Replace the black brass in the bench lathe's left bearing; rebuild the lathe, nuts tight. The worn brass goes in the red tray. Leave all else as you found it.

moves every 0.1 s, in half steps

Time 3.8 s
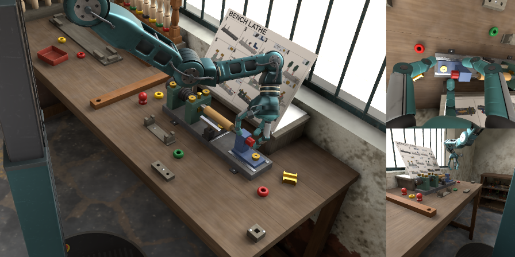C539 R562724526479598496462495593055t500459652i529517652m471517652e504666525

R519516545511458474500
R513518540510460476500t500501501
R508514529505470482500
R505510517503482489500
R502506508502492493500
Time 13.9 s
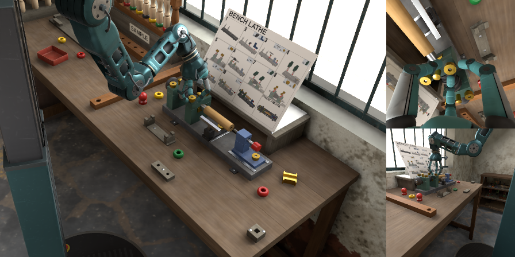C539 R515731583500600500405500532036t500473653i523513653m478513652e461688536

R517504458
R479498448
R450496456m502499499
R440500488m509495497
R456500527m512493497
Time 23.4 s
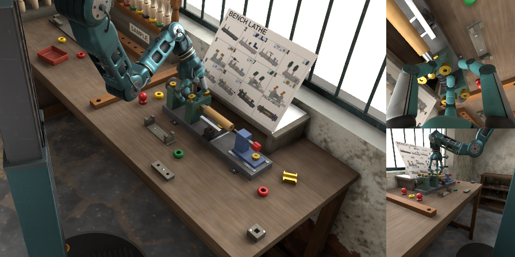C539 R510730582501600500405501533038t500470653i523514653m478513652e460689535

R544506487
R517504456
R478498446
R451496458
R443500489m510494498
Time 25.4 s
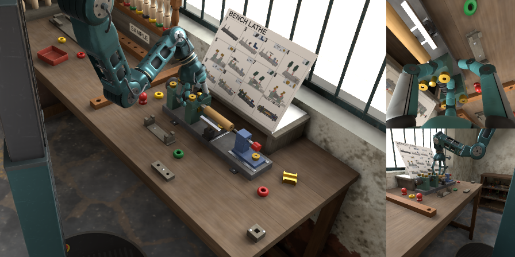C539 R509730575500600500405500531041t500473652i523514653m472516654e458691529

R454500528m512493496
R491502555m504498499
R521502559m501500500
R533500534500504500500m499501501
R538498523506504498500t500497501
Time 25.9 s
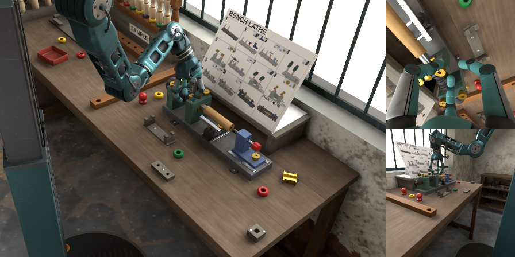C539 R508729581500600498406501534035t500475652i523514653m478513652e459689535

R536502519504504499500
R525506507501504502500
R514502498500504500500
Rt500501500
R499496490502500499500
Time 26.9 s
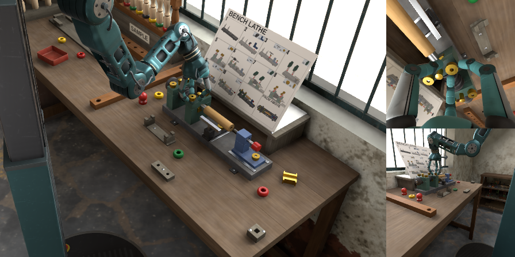C539 R514730583500600500407500537036t500474653i523514653m478513653e462688536

R499498498
hold
hold
hold
R500502500500498500500t500506500i495497500m505497500
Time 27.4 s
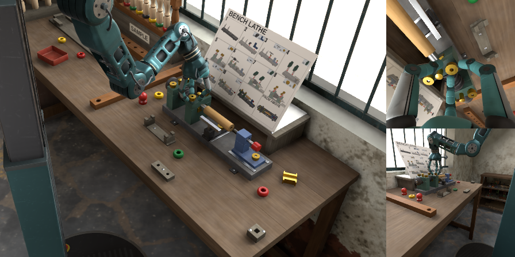C539 R514730583500600500407500537036t500474653i523514653m478513653e462688536

R499502498500494500500
R499502498500492500500t500506500i495497500m505497500
R500500500500492500500t500506500i495497500m505497500
R501500502500490500500t500506500i497498500m505497500
R500500500500490500500t500502499i497499499m502499499
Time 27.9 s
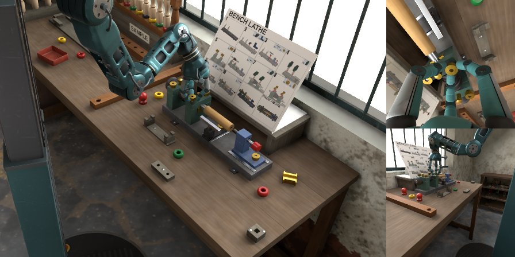C539 R514730583500600500404500529023t500482654i519511654m484509654e461688535

R500498500500494500500t500510494i485491491m513492492
R500494500t500519489i474485483m524486483
R500490500
R500488500i476486485m523487485
R500490500m522487486
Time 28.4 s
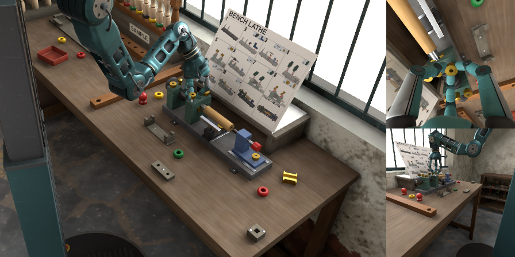C539 R514728583500600500404500528020t500482652i517510652m485509652e461688535

R500490500
hold
R502496499
hold
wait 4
R498498499
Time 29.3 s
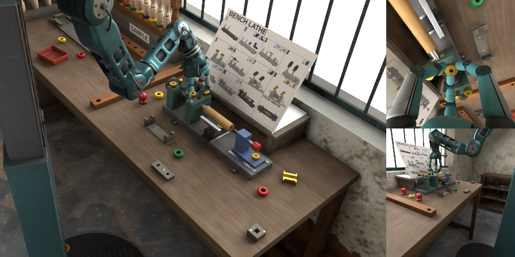C539 R514727583500600500404500528020t500482652i517510652m485509652e462688535

hold
hold
hold
R496488493
R489480482
R472500458500502500500
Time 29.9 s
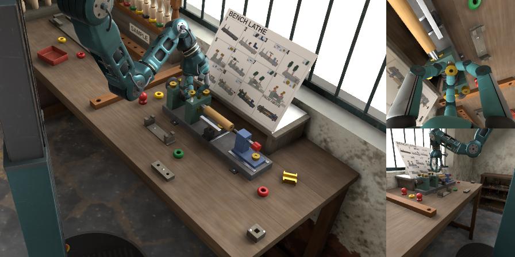C539 R513725581500600500404500528020t500482652i517510652m485509652e461689534

R457528435500504500500
R452550424500506500500
R456562425500508500500
R471576433500510500500
R489588447500512500500
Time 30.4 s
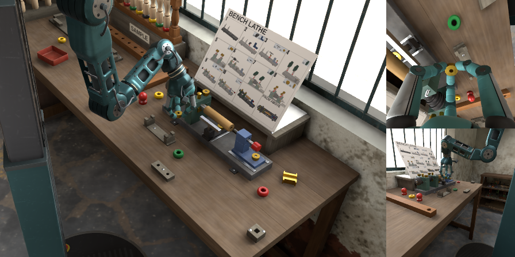C539 R502736565501600500406501533020t500482652i517510652m485509652e449695516

R520588474499512502500
R544582500498512501500t500521489i474484483m525486484
R546568514500508500500t500523487i471483480m528484481
R535554513500504500500t500525485i468481477m530483478
R519540507
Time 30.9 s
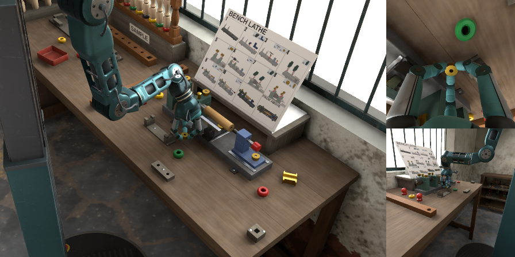C539 R510759561499600500409499542020t500483652i517510652m485509652e452694518

R504528501
R498514499
Rt500522487i471483479m528484480
Rt500517491i477486485m522488486
Rm522488486
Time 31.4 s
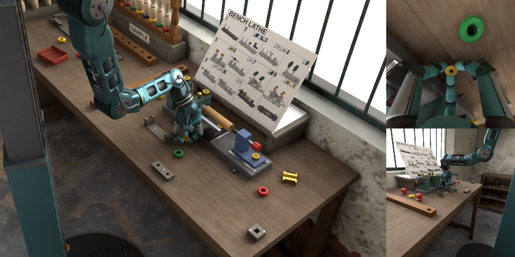C539 R510763561500600500409500542020t500483652i517510652m485509652e453694519

Rt500514494i482489490m517491491
Rt500505498i493496497m506497497
Rt500500499i501500500m499500500
Rt500499500
R500502500t500499500i501501500m499501500
Rt500498500i501501500m499501500
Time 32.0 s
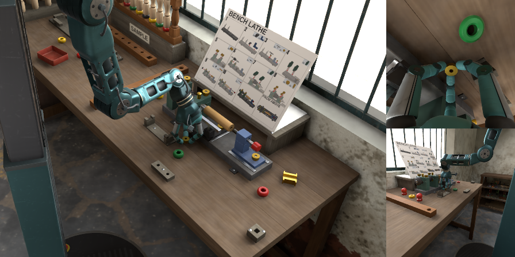C539 R510763561500600500409500542024t500480652i519511653m483510652e453694519

Rt500495500i504502500m495503500
Rt500494500i505503500m494503500
Ri503502500
Rm498501500
R500496500
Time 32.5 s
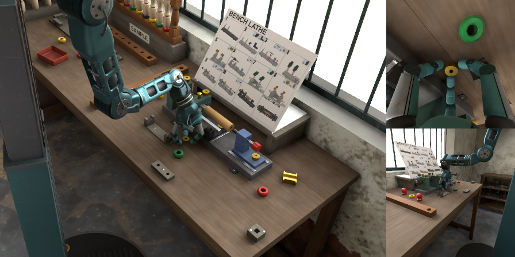C539 R510763561500600500409500542036t500474652i523513653m477513652e453694519

R500480500
R498460501502498499500
R489450497502488499500
R477448494500476500500
R472450496500468500500
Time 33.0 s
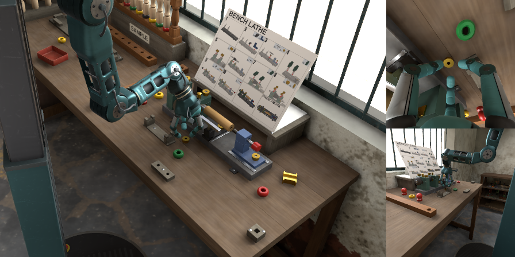C539 R508753561500600500406500534036t500474652i523513653m477513652e450695515

R475452501500464500500
R489448513498462501500
R506444529500462500500
R519440538500462500500
R524436541500462500500
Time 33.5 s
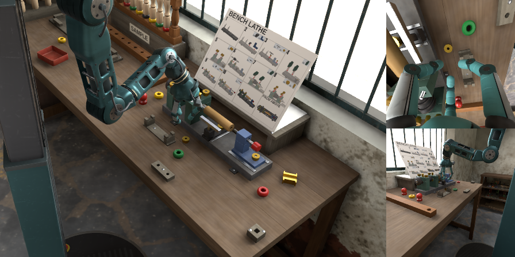C539 R507738566501600500400501499036t500474652i523513653m477513652e449695515

R524436541500462500500
R525440545501462502500
R535454557501464502500
R548470567500464500500
R557488575500466500500
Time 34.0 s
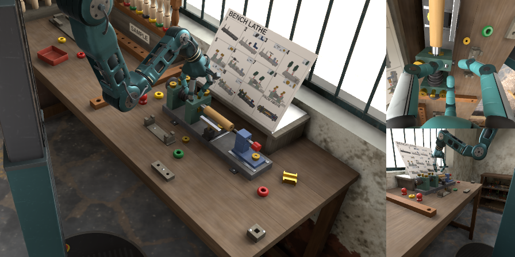C539 R514725578500600500405500468036t500474652i523513653m477513652e460691527

R557498575500470500500
R544502558502478499500
R529502536502486499500
R513500517
R506500507502498499500
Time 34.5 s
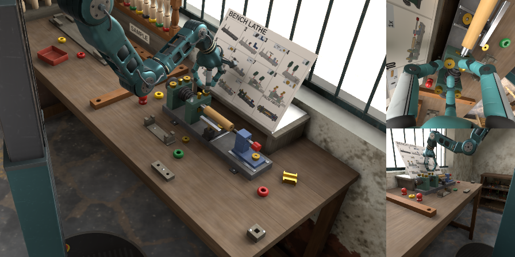C539 R526724594500600500415499448036t500474652i523513653m477513652e469685537

R503502503
hold
hold
hold
hold
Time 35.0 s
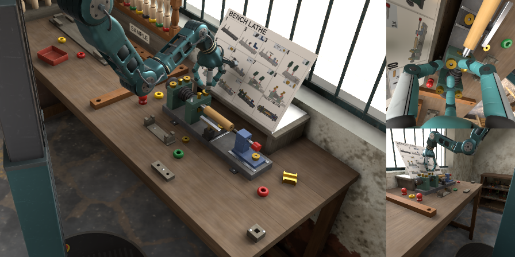C539 R527725594500600500415500448036t500474652i523513653m477513652e470685537

R498514501499500498500
R498530501
R500534500
R499528502
R491516521
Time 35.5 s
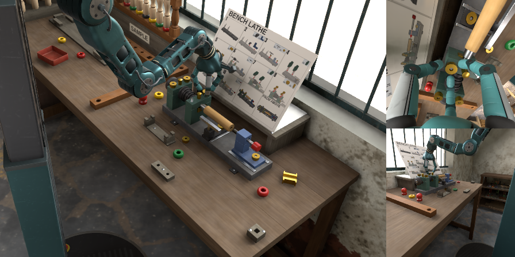C539 R526731594500600500415500448036t500474652i523513653m477513652e468686536

R487506541500500500500
R506500542
R529500529i493496498
R549500498i486492497
R553502466i482490495
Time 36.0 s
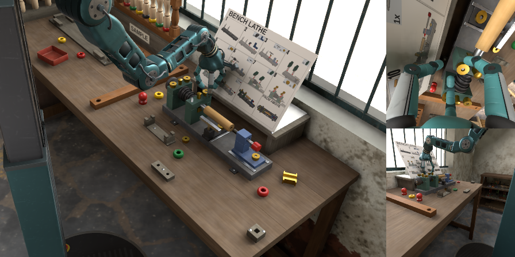C539 R530731599500600499415500448041t500474652i530517654m477513652e473682541

R526502451i487492496
R487498456i498499499
R456498475i503501501
R436502487i504502502
R451498518m506496498
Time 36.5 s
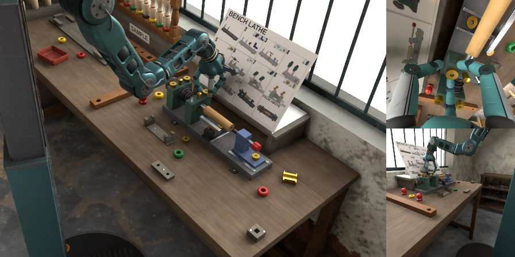C539 R527732593500600500415500448036t500474652i521512652m475514653e468686535

R482498547
R517502551m501500500
R538502537
R554500501i489494497
R553500466i483490496
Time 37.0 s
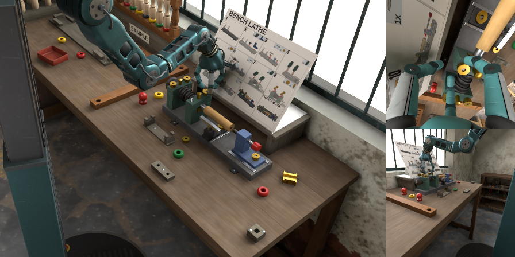C539 R531731600500600499415500448041t500474652i530517654m478513652e473682541

R523500448
R485498454i498499499
R456498475i502501500
R436504487
R451498516i502501501
